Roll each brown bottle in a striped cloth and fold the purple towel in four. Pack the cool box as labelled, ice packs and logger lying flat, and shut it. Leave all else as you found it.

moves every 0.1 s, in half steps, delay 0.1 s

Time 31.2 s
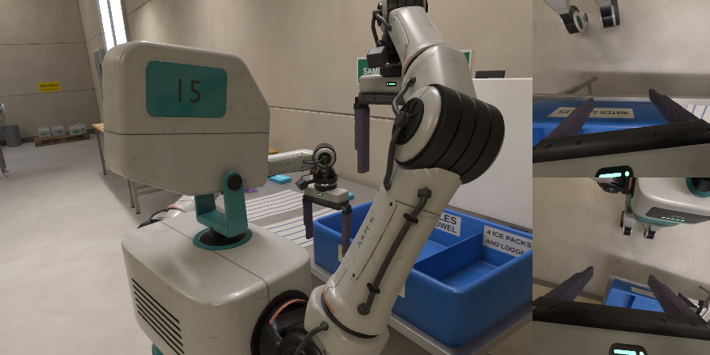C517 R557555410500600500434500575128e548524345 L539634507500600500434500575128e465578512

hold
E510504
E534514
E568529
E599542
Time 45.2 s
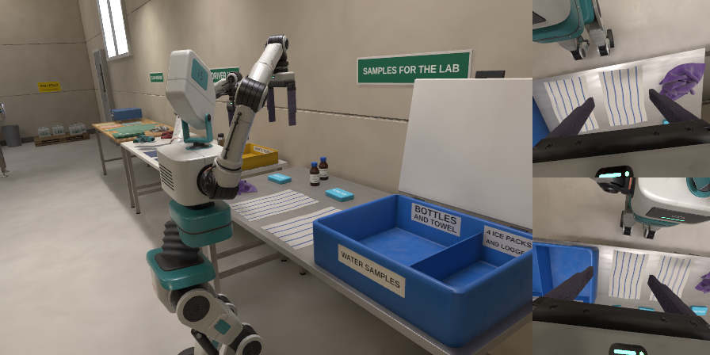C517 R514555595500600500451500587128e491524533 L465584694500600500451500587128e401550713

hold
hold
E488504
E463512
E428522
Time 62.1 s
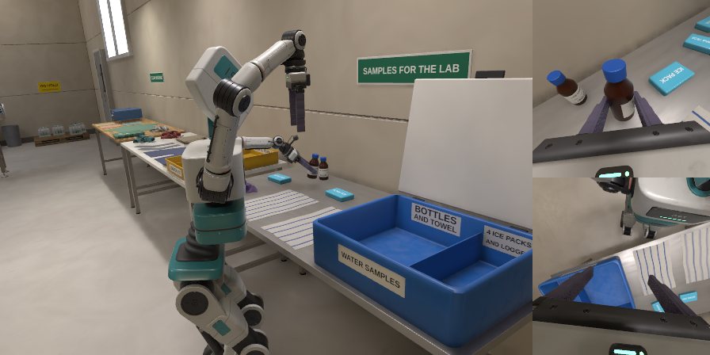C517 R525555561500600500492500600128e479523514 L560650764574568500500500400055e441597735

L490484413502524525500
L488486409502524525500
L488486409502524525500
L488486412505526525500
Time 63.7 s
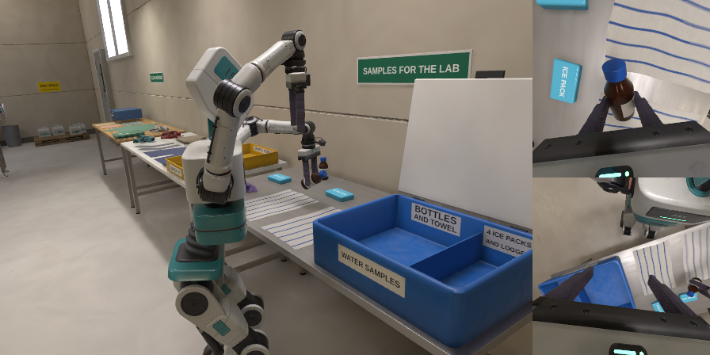C517 R525555561500600500492500600128e479524514 L547645690502600499437500422055e479576725

L485520419516516519500e577482442
L486520417516516519500e577484434
L485520419517516517500e573484426
L485518419518518515500
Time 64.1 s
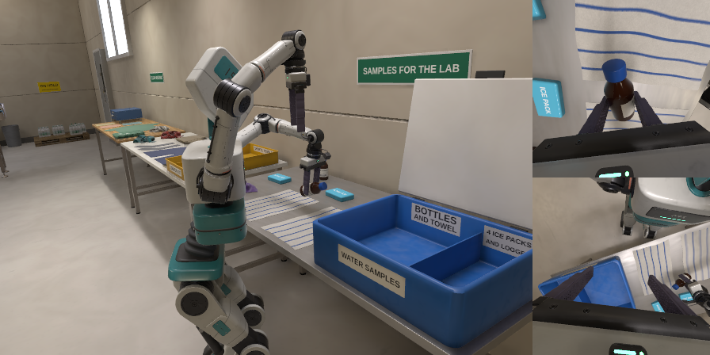C517 R525555561500600500492500600128e479524514 L543651670487598515426500432055e501571708

L486518420518518515500
L488520422517516514500
L489520426515514513500
L489522433517514511500
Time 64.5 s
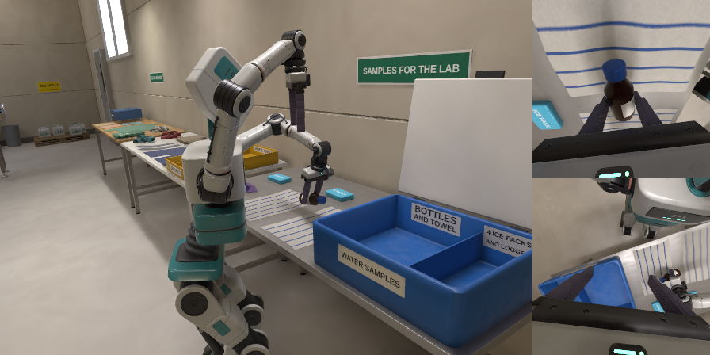C517 R525555561500600500492500600128e479524514 L540655654479593529419500441055e512571693

L491526443514512509500
L492530457510510506500
L495534469507506504500
L497538479
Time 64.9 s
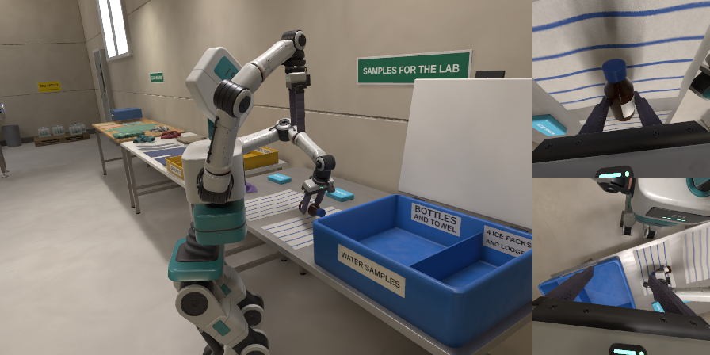C517 R525555561500600500492500600128e479524514 L538661642476588541414500449055e520576675

L498536487502502501500
L500530494
L498522496
L500512497
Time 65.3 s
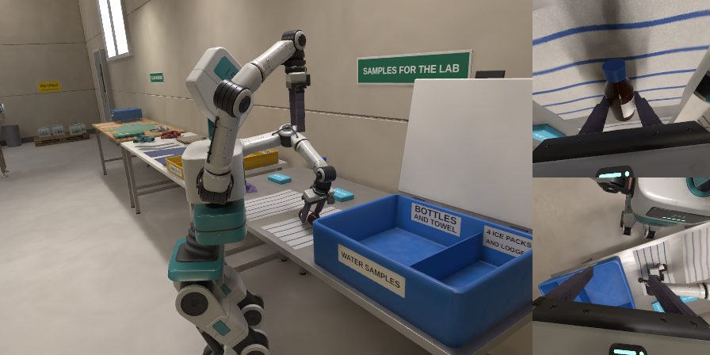C517 R525555561500600500492500600128e479524514 L538669639475586544413500450055e522581670

hold
L500500500
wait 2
L500500500500500500513
hold
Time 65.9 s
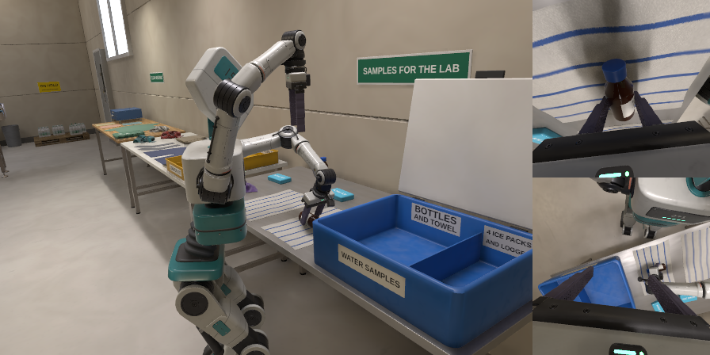C517 R525555561500600500492500600128e479524514 L537671638475587544413500450055e522582670

hold
hold
hold
L500502500
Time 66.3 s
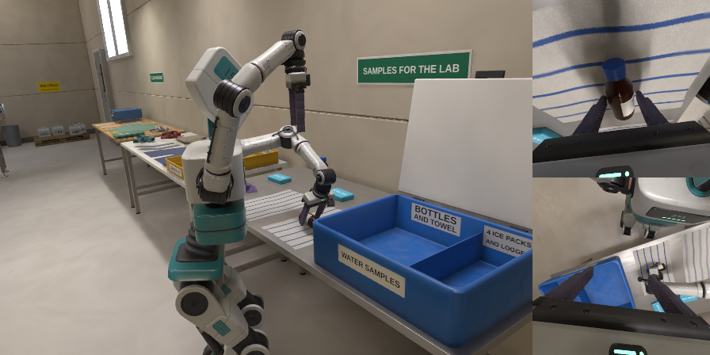C517 R525555561500600500492500600128e479524514 L537671638475587544413500450068e522582670

hold
hold
hold
L501482498498500499532
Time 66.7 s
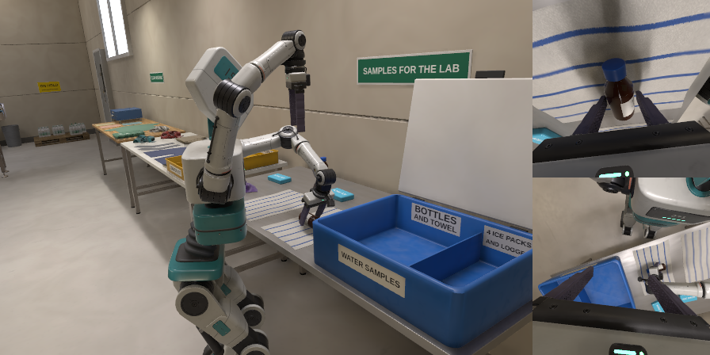C517 R525555561500600500492500600128e479524514 L538671638475587544413500450068e522582670

L504462501494500498500
L506444508491498495500
L507438516490494494500e480454543
L507442529488492492500
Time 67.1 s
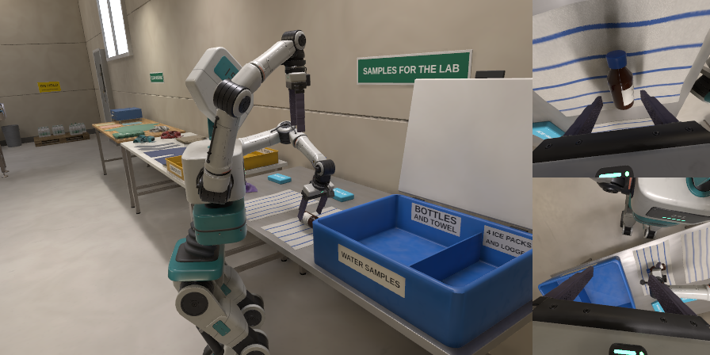C517 R525555561500600500492500600128e479524514 L539662639477589539414500450099e520578674

L505452541486490491500
L503464555483488489500
L504472566482486487500
L505480575480484486500
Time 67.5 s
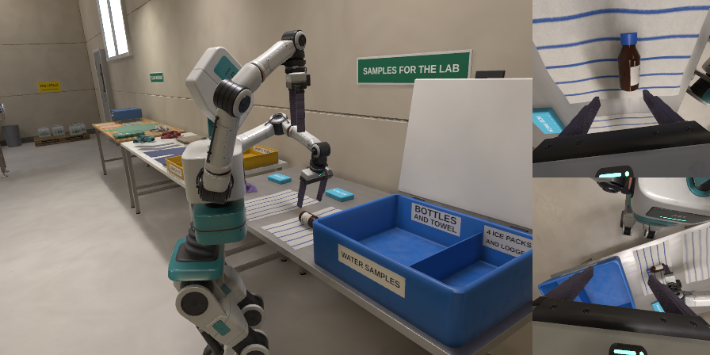C517 R525555561500600500492500600128e479524514 L540652650482595527418501443100e513570689

L507484579480482486500
L504486582482482485500
L504486582482482485500
L506486583483482483500e412516573
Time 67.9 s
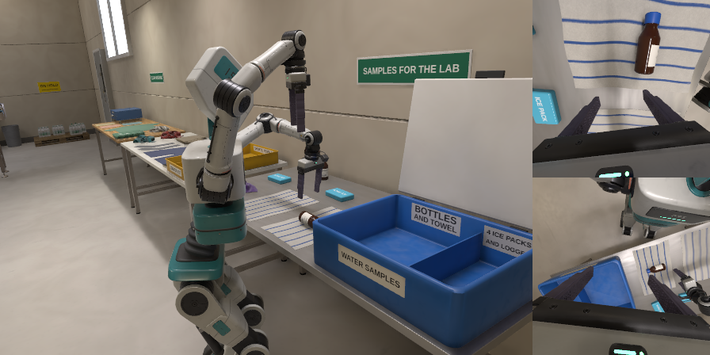C517 R525555561500600500492500600128e479524514 L541649667491599510427500432100e497571711

L506486583484482481500
L506484583484482481500
L506484586486482483500
L507484585487482481500
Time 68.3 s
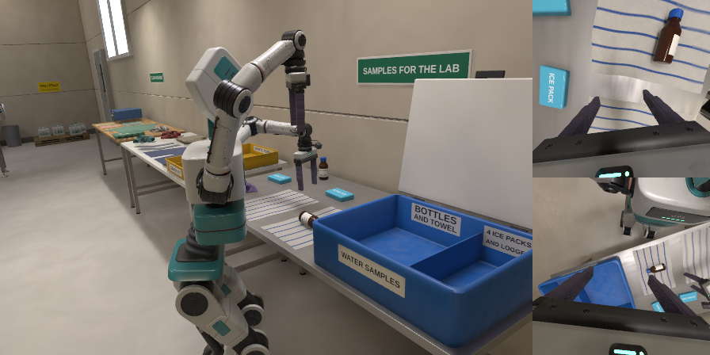C517 R525555561500600500492500600128e479524514 L542645685505600496437500423100e478576726

L507484585486480480500
L507484587487480478500
L509486586488482480500
L508486583488482480500
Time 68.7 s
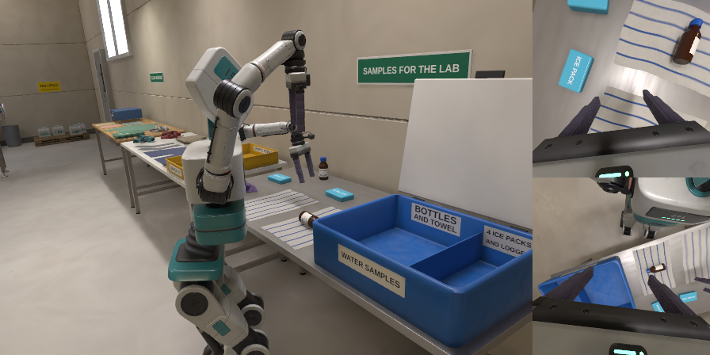C517 R525555561500600500492500600128e479524514 L544642704521597487448500414100e460585733

L510490584490480478500
L511494583492478478500
L513498581492476478500
L515504578492474478500
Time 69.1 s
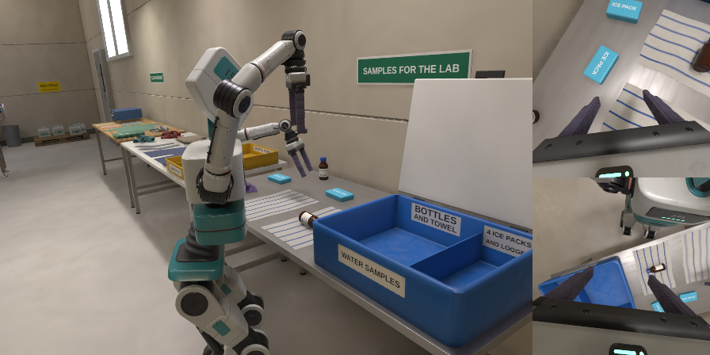C517 R525555561500600500492500600128e479524514 L546640722539591484462500407100e448592735

L515510575494474479500
L516514574496474481500
L518514575497472479500
L518516575500470479500
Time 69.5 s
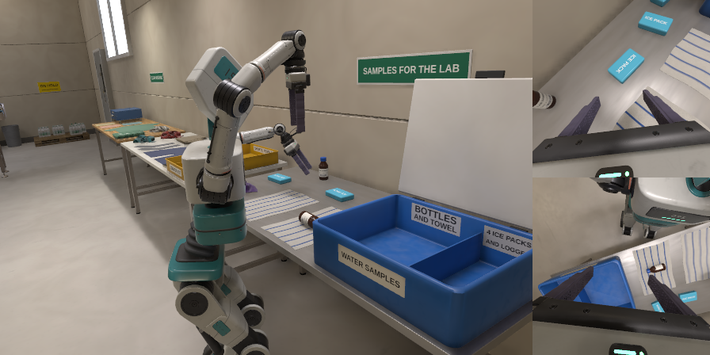C517 R525555561500600500492500600128e479524514 L550642739555583489481500402100e440596735

L516518574500470479500e478518495
L516518574500472479500e483520496
L516516577500472479500
L515516575502472479500
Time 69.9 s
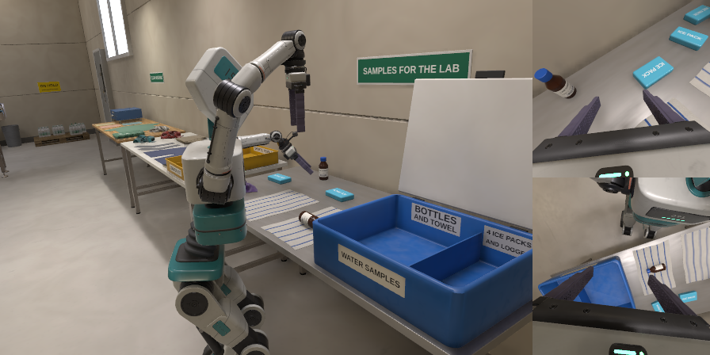C517 R525555561500600500492500600128e479524514 L554646758570572504506500400100e435600734

L515516575504470480500
L514516577504470480500
L514516577505472478500
L514518577507472480500
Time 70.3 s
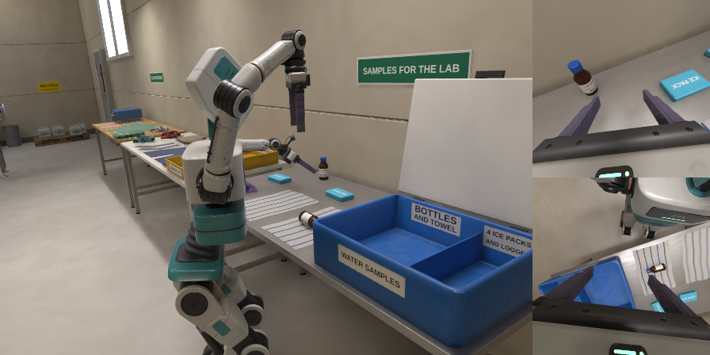C517 R525555561500600500492500600128e479524514 L557650772577561520525500403100e435600734

L515516575508472481500
L514514564507476485500
L513514553506482490500
L515512547506484490500
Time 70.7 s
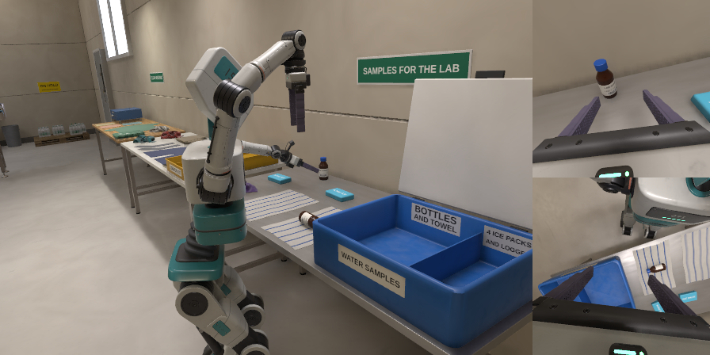C517 R525555561500600500492500600128e479524514 L560653787578550537543500409100e440598735

L521512546505486491500
L527514546504488493500
L535518542502490494500
L540526539501494496500
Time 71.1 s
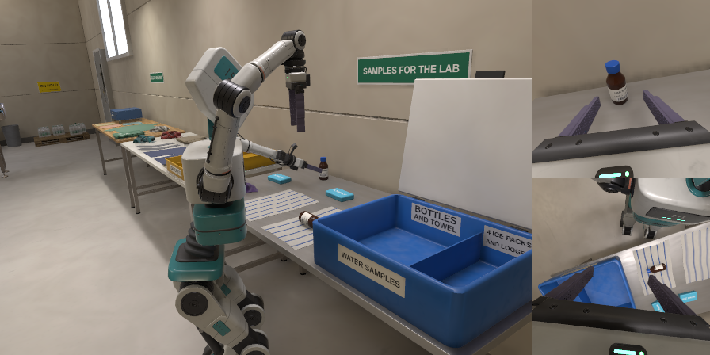C517 R525555561500600500492500600128e479524514 L566657797578544545550500414100e451596735

L546528536
L546530536501496498500
L545522530
L535518524500498500500e576520472
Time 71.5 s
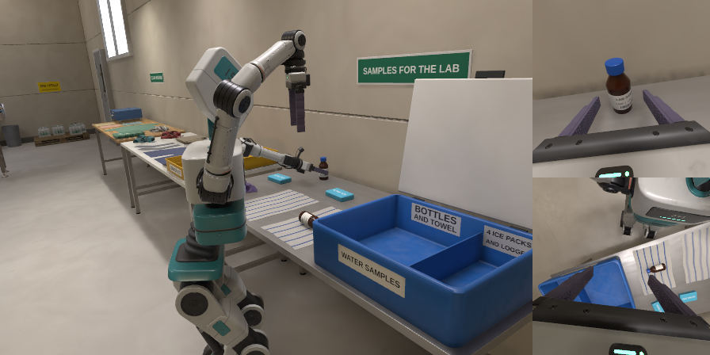C517 R525555561500600500492500600128e479524514 L576663805577542547552500415100e466603732

L523508517e556510477
L515500510e534510484
L506502505e518506491
Le505500497
